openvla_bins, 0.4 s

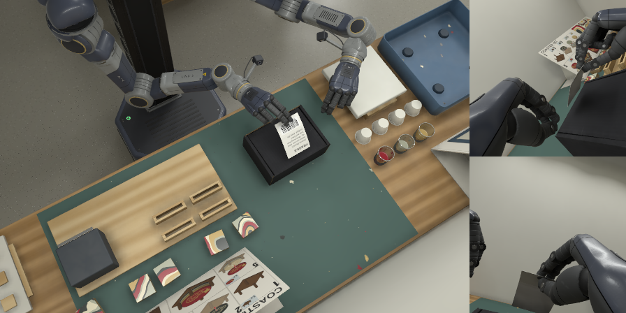R 145 -102 1159, 73 66 15, 11 9 -99, 0, tips 15 40 123, 23 50 125, 6 52 125, -10 43 56, -22 42 50. L 268 -136 1198, -23 79 57, 27 -51 82, 0, tips 15 -41 124, 24 -50 125, 7 -50 125, -10 -41 60, -22 -41 55. Base. Camera 1211, 3 -36 -93

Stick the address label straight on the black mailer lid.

127 131 138 125 122 128 0 128 128 128 128 128 128 128 128 128 128 128 128 128 128 128 112 143 131 128 130 136 2 128 128 128 128 128 128 128 128 128 128 128 128 128 128 128 128 128 128
